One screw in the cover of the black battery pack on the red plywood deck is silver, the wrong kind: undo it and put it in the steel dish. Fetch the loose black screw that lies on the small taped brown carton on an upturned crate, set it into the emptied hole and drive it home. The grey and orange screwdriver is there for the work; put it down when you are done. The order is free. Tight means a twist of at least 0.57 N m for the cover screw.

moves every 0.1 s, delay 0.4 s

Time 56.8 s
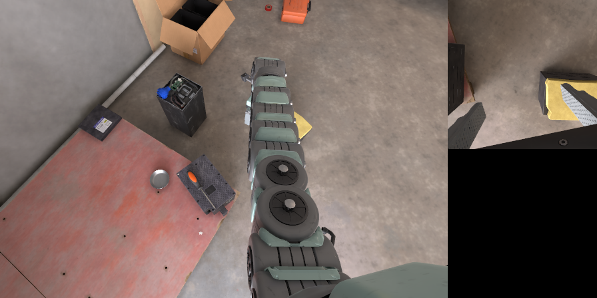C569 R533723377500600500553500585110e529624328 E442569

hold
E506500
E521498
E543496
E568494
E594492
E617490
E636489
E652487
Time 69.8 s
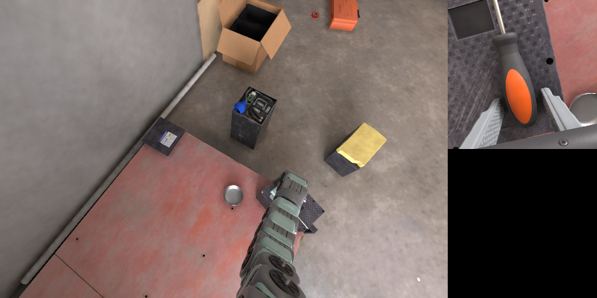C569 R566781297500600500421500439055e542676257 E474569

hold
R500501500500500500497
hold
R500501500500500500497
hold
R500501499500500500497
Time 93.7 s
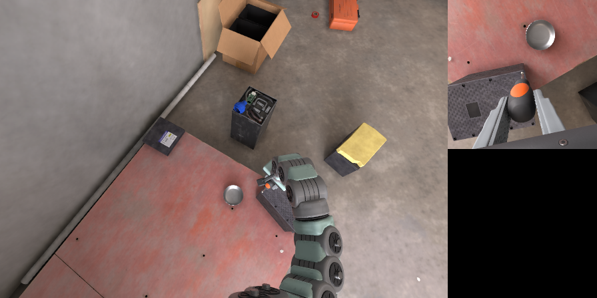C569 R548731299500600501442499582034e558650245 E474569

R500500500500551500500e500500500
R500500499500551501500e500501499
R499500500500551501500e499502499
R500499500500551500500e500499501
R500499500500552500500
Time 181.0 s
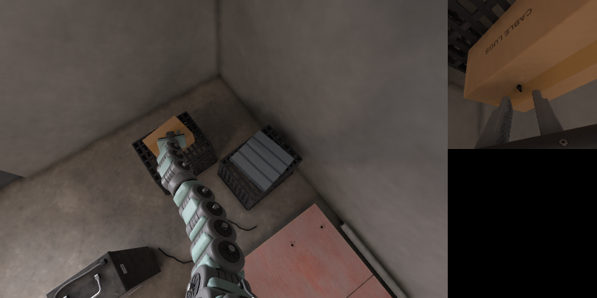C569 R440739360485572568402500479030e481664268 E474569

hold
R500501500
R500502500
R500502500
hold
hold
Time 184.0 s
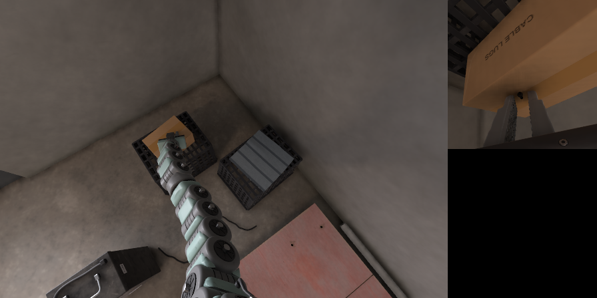C569 R440742360485572568402500479018e478664268 E474569

hold
R500500500500500500497
hold
hold
hold
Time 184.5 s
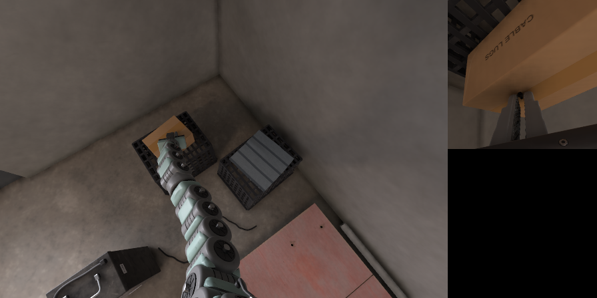C569 R440742360485572568402500479009e478664268 E474569

hold
R500498500
R500496500
R501492499
R503487497
R505480491
R508478486
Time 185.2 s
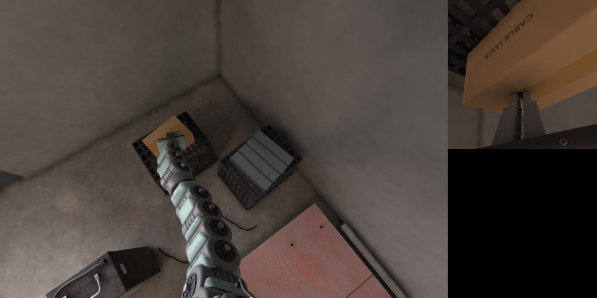C569 R440741360485572568402500479006e478664268 E474569

R504485490500500500500
hold
hold
hold
R501499499
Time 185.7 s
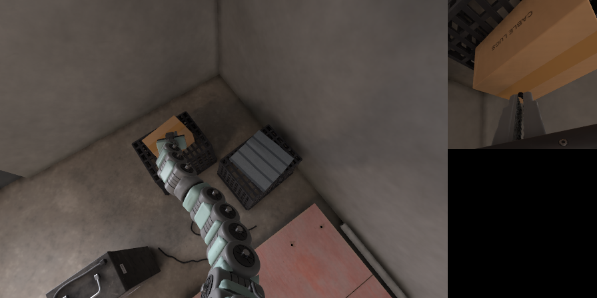C569 R442732356486572568402500479006e488664267 E474569

R501495500e500495500
R500488500e500487500
R500480501e500480500
R500475500e501477500
R500472500e502475501
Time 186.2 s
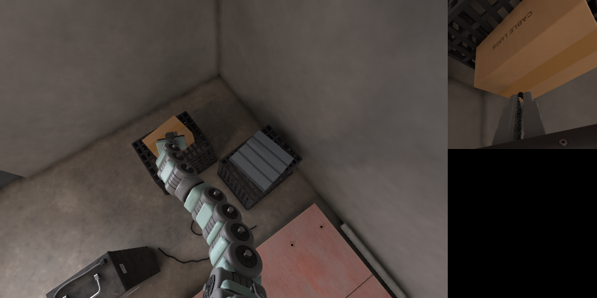C569 R442732356486572568402500479006e489663267 E474569

R500474500e501476501
R500478500e500478500
R500481500e499480500
R500486500e497482499
Re497489499
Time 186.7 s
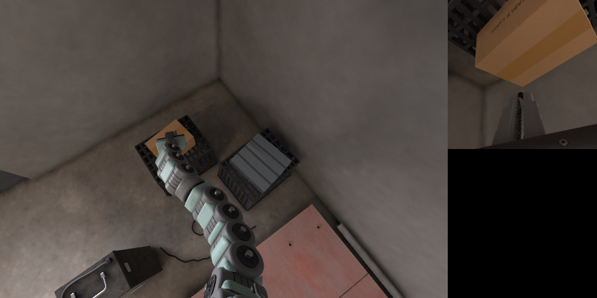C569 R442730356485572568402500479006e490664267 E474569

hold
R500499499
hold
hold
R521495490498511500500
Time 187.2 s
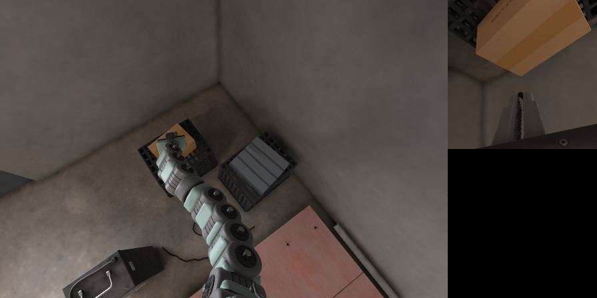C569 R442733356486572568402500479006e489664267 E474569

R542492480496522500500
R556496474494528500500
R558500474493532500500
R553499478492536501500
R547499481492538502500
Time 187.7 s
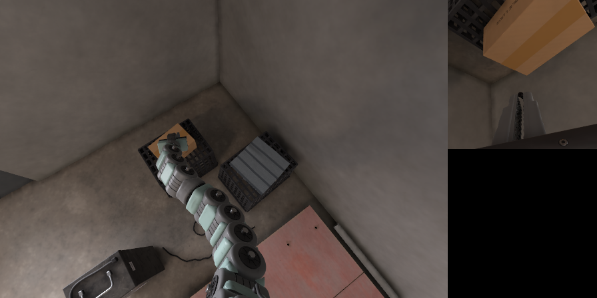C569 R448730353493573568401499490006e491663266 E474569

R542499484492538502500
R538498485493538503500
R535498486493538504500
R532499487494538505500
R529497489495538506500
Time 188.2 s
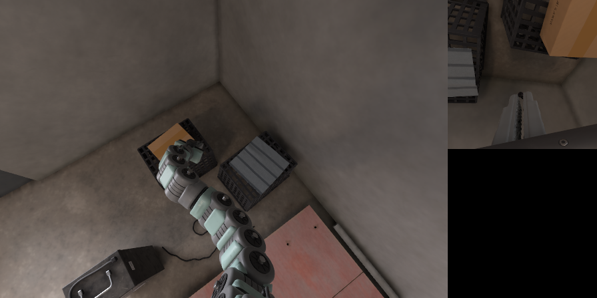C569 R475729341527581551413498549006e494663263 E474569

R527497489496538507500
R526497490497538507500
R526497491498538507500
R524497492499538507500
R524497492500538507500
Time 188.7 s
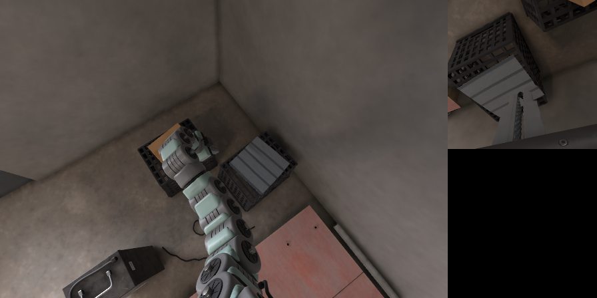C569 R491729335542588521457499590006e489658273 E474569

R523497492501537508500
R522497494503537508500e534495510
R522497494504537507500e540494506
R522497494504537506500e543493502
R522497495505537506500e542496498
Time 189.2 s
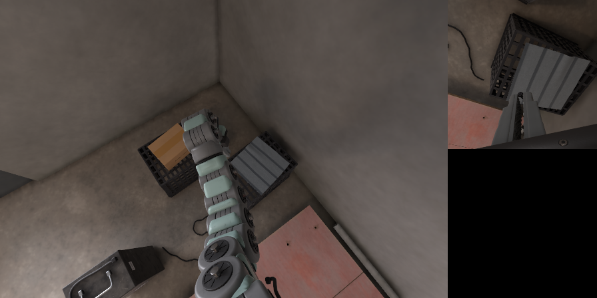C569 R505727330532594490532499595006e496653284 E474569

R522497496506537505500e542498491
R523497496506537504500e543496487
R523498495507536503500e544492483
R524497496507536502500e543489480
R523496498508537501500e538486480
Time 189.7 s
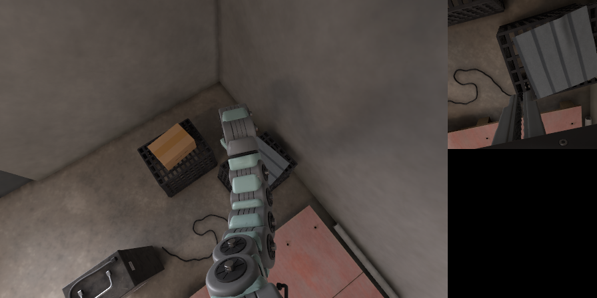C569 R516725327511598484585499553006e517650286 E474569

R524496498508537500500e533489478
R522496498507534499500e525495479
R514498498505521499500e514499487
R505500500502508500500e506500494
hold
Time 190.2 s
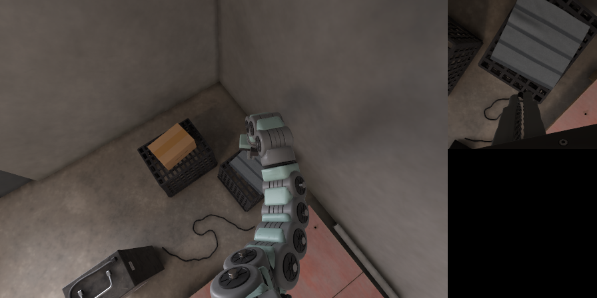C569 R528724325500600493600499494006e539645277 E474569

R500500501
hold
hold
B498500496
B491501485
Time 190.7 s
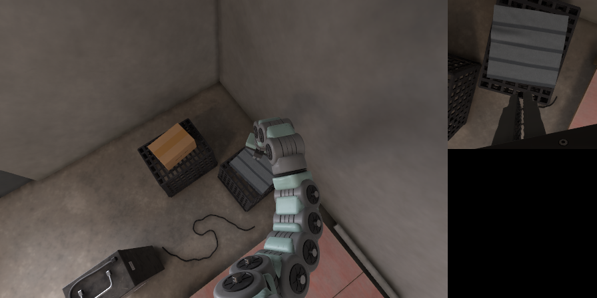C569 R534722325500600500592500462006e546644271 E474569

B482503470
B474504455
B467505444
B463506436
B461506433
B461506434
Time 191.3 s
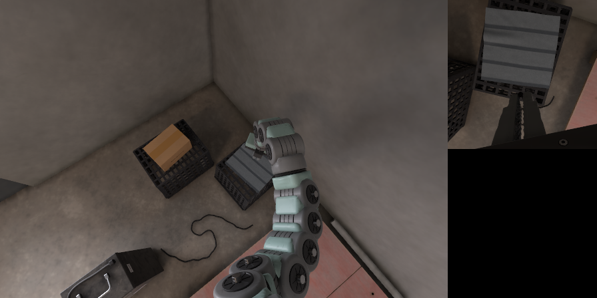C569 R534722325500600500593500462006e546644271 E474569

B464506438
B469505447
B476504459
B485503473
B494501488
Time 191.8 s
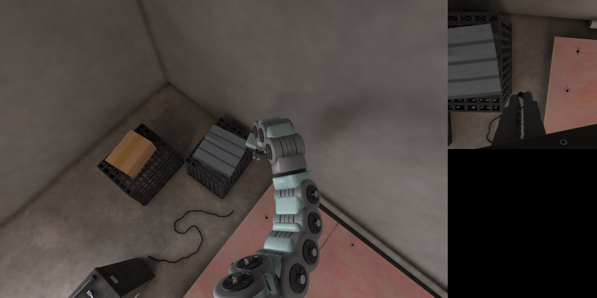C569 R534722325500600500593500462006e546644271 E474569

B495498491
B488496480
B478493464
B469491450
B463490440
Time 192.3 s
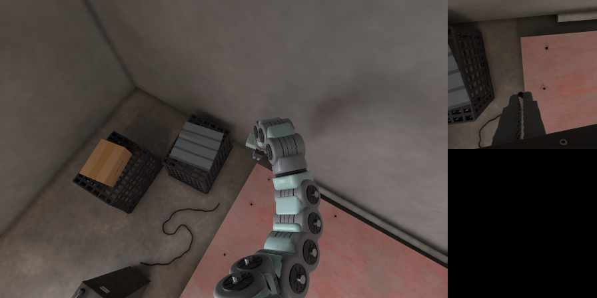C569 R534723325500600500593500462006e546644272 E474569

B459489434
B459489433
B461490436
B466491444
B472493455
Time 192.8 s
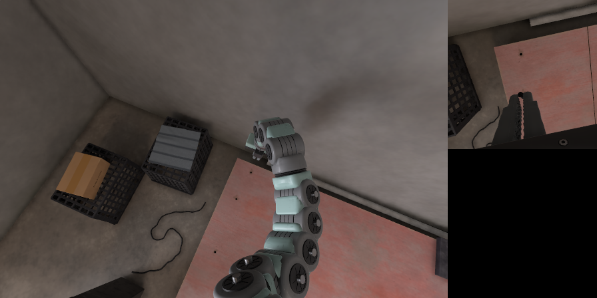C569 R534722325500600500593500462006e546644271 E474569

B481495468
B491497484
B496497492
B493493484
B485487468
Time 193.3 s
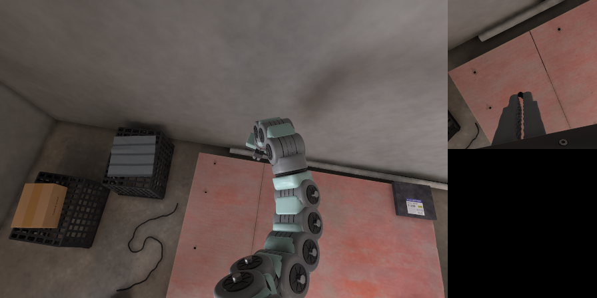C569 R535722325500600500593500462006e546644272 E474569

B477481453
B471477442
B468475436
B467474433
B468475435
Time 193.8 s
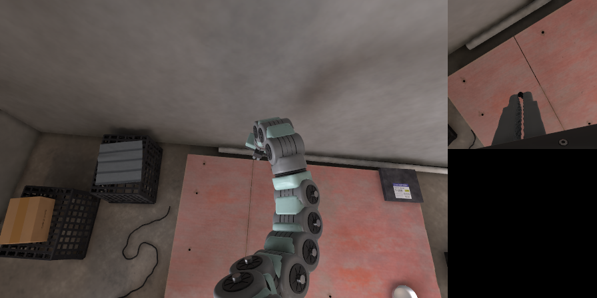C569 R534722325500600500593500462006e546644271 E474569

B471477441
B476481451
B483486463
R497500500 B490492479
B496496491
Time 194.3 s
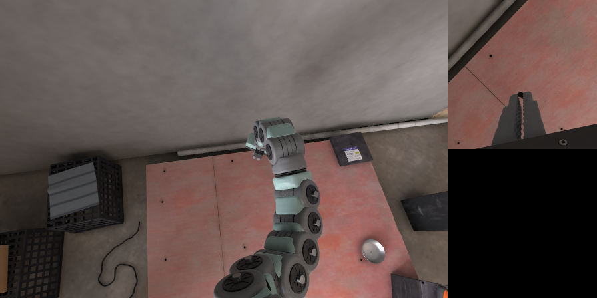C569 R535722325500600500593500462006e546644271 E474569

B498494488
B494487474
B489478459
B485471446
B483466438
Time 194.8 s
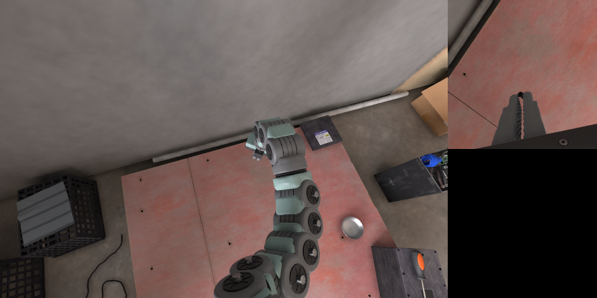C569 R534722325500600500593500462006e546644271 E474569

B481464433
B481465433
B482467437
B485471445
B488476455
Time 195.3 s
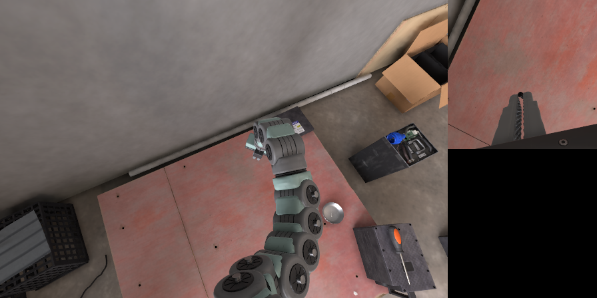C569 R534722325500600500593500462006e546644271 E474569

B492484469
B496492484
B499496492
B500491485
B500481469
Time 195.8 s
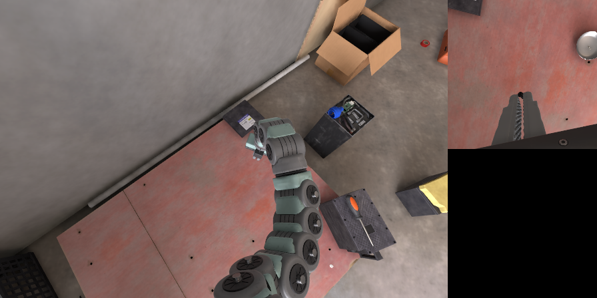C569 R534722325500600500593500462006e546644271 E474569

B499471454
B498463443
B497459435
B497458432
B497459434
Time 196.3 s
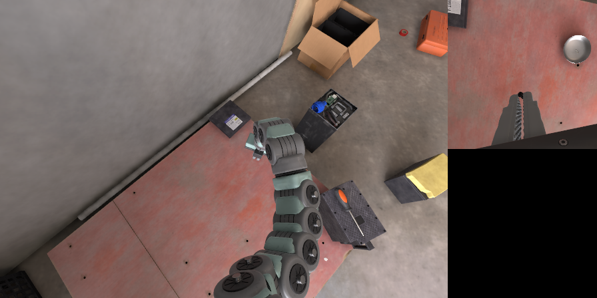C569 R534723325500600500593500462006e546644271 E474569

B497462439
B498468448
B499476460
B499485475
B499494490
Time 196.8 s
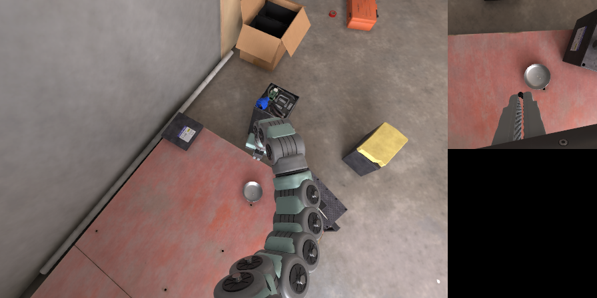C569 R534722325500600500593500462006e550644272 E474569

hold
hold
hold
hold
hold
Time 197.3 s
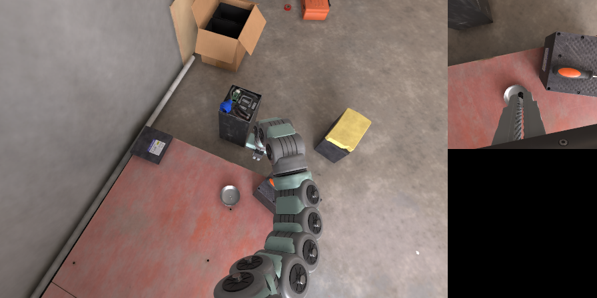C569 R534722325500600500593500462006e546644271 E474569

hold
R508520489500499500500
R516540478
R519548470500499500500
R518547473501498500500
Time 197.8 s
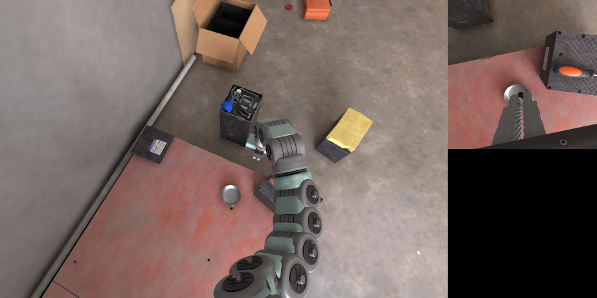C569 R534722325500600500593500462006e546644271 E474569

R517546476
R516544479501499500500
R511541485501499500500
R507539491
R503537497
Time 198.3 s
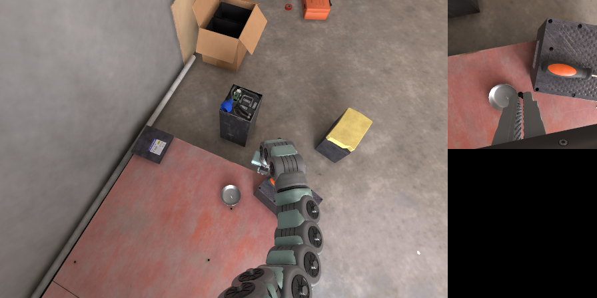C569 R542744313500600500594500465006e549653262 E474569

R501534498
R500520500
hold
hold
R501500500500500499500
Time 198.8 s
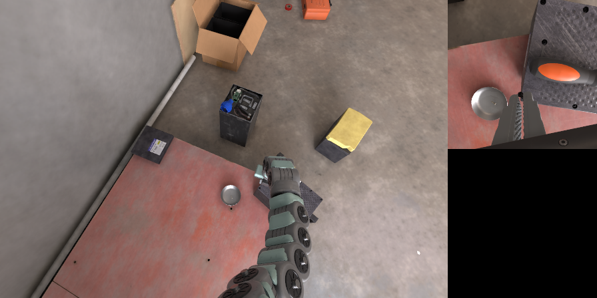C569 R546765308499600500594501465006e545664259 E474569

hold
R500500500501500499500
R500501494506500497500
R497502488511500496500
R495505485511500496500
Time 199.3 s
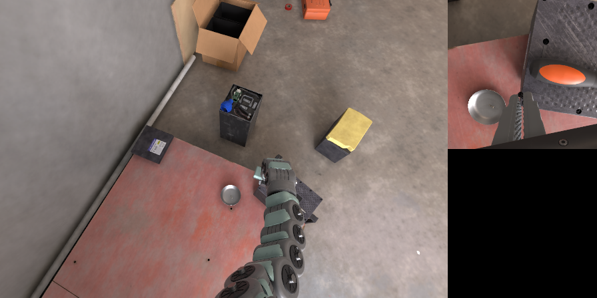C569 R546768307500600500594500465006e542666260 E474569

R494506490509500497500
R495505498506499499500
R498507499
R501508499
R501506500
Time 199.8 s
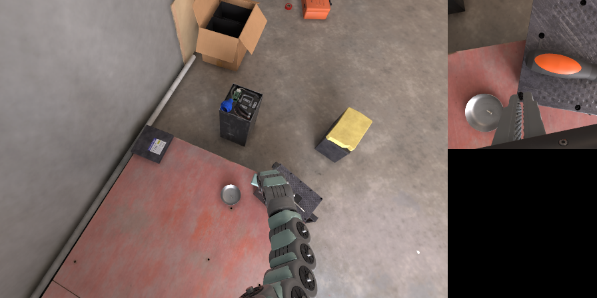C569 R545770303506599513594499465006e546668248 E474569

R500504500
hold
hold
hold
R499503499
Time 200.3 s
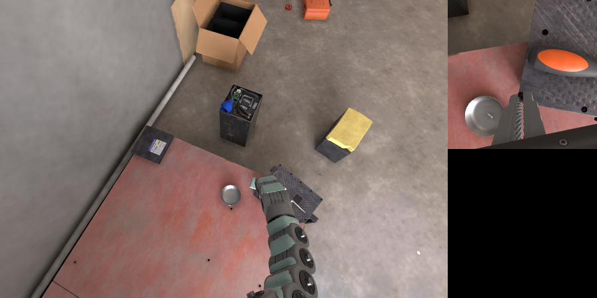C569 R545773303506598517594500466006e545671244 E474569

R499506498
R498506498
R499505498
R500503498
R500502498
R500501498
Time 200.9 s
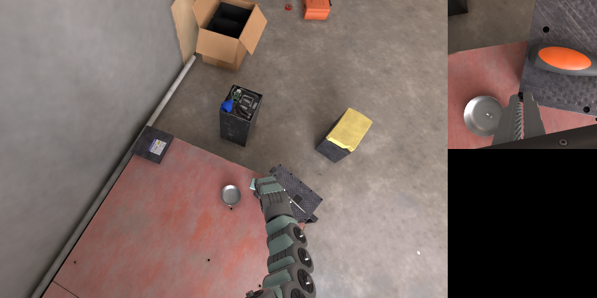C569 R544775302506598517594500466006e545671244 E474569

R499500497
hold
hold
R499500499
hold
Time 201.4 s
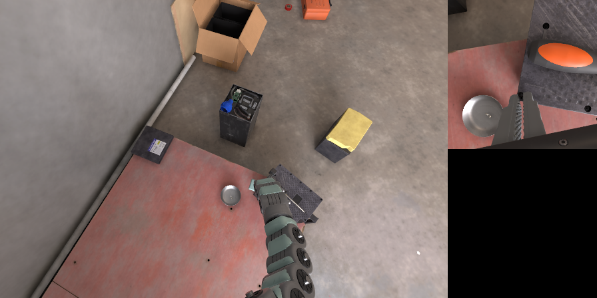C569 R544776302506598517594500466006e544672243 E474569

hold
hold
hold
hold
R499500499
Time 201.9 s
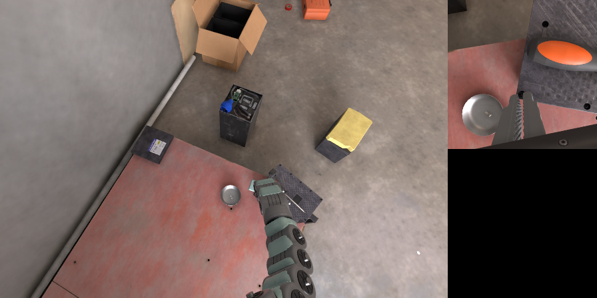C569 R544776301507598517594500466006e544672243 E474569

Re502498502
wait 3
R499500500499500501500
R499499499497500501500
R499499499496500501500
R499499498496500501500
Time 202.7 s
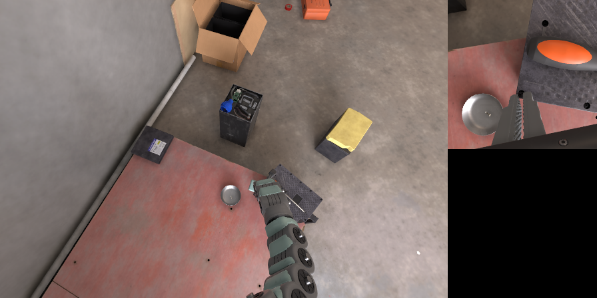C569 R544776301507598517594500466006e545672243 E474569

R499500498497500501500
R499500498497501502500
R499499498497500502500
R499498499497500501500
R499499499496500501500
